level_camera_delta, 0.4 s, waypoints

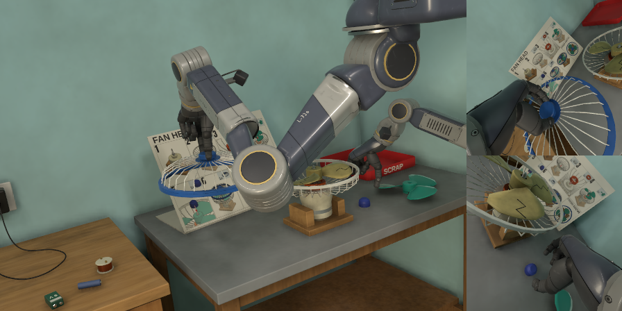R 320 470 1313, -1 100 1, -87 -1 50, 38, tips 15 10 124, 15 83 125, 7 43 74, -10 40 66, -21 39 59. L -94 271 1090, 0 100 0, 15 0 -99, 33, tips 16 -22 124, 24 -71 126, 6 -71 125, -10 -43 56, -22 -42 51. Base. Camera 541, -3 25 97, 99 12 0

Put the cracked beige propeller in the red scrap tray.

R489389494500482500501t500500500i500501500m500500500r500500500l500500500 L500500500500500500485t503462485i497521494m500519492r500500500l500500500 B500500500
